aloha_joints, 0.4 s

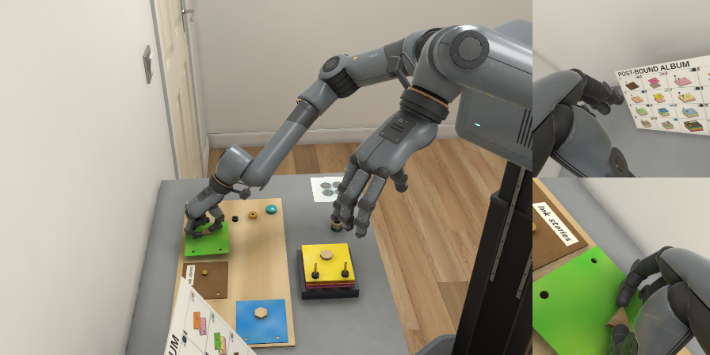R joints 14 65 -43 73 41 -26 47, 554 -545 873, 0 1 -100, 95 -31 0, 8, tips 16 28 108, 25 62 109, 6 44 67, -13 40 59. L joints 98 57 -64 86 -102 85 -129, 603 60 1367, 0 0 -100, -100 0 0, 96, tips 17 13 122, 29 -106 123, 6 -107 125, -18 -107 121. Torso joints 818. Base. Camera 1103 476 1858, -49 -66 -58, -79 61 -3
[1.717, 0.995, -1.123, 1.502, -1.788, 1.478, -2.256, 1.00, 0.017, 0.013, 0.122, 0.029, -0.106, 0.123, 0.006, -0.107, 0.125, -0.018, -0.107, 0.121, 0.236, 1.137, -0.751, 1.278, 0.723, -0.448, 0.822, 0.09, 0.016, 0.028, 0.108, 0.025, 0.062, 0.109, 0.006, 0.044, 0.067, -0.013, 0.040, 0.059, 0.818, 0.000, 0.000, 0.000]

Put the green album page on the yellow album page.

[1.717, 0.998, -1.122, 1.506, -1.787, 1.478, -2.254, 1.00, 0.017, 0.013, 0.122, 0.029, -0.106, 0.123, 0.006, -0.107, 0.125, -0.018, -0.107, 0.121, 0.229, 1.159, -0.742, 1.309, 0.727, -0.461, 0.829, 0.00, 0.018, 0.034, 0.105, 0.024, 0.054, 0.106, 0.006, 0.044, 0.064, -0.013, 0.041, 0.058, 0.818, 0.000, 0.000, 0.000]
